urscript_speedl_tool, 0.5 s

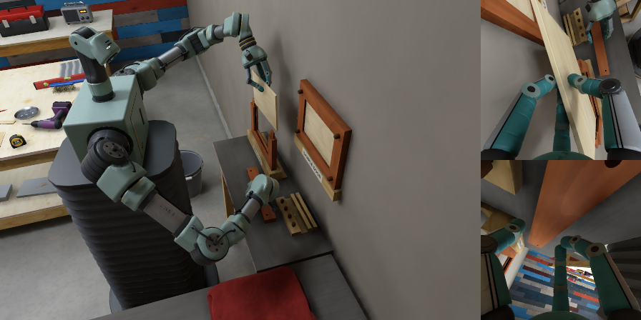R 6 996 947, -13 77 63, -98 0 -21, 37, tips 0 -62 147, 7 4 147, -8 4 147. L 62 632 1139, 37 80 -47, -88 15 -45, 4, tips 0 19 145, 6 2 146, -4 2 146. Base. Camera 1841, -3 65 76, 100 5 0

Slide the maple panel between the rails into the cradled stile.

speedl(in_tool([-0.001, 0.000, 0.000, 0.00, 0.00, 0.00]), a=5) # right
rq_move(190) # right
set_thumb([0.000, 0.000, 0.000]) # right
set_index([0.000, 0.000, 0.000]) # right
set_middle([0.000, 0.000, 0.000]) # right
speedl(in_tool([-0.112, -0.030, -0.010, -0.07, 0.03, 0.11]), a=5) # left
rq_move(212) # left
set_thumb([0.000, 0.000, 0.000]) # left
set_index([0.000, 0.000, 0.000]) # left
set_middle([0.000, 0.000, 0.000]) # left
set_base([0.000, 0.000, 0.000])
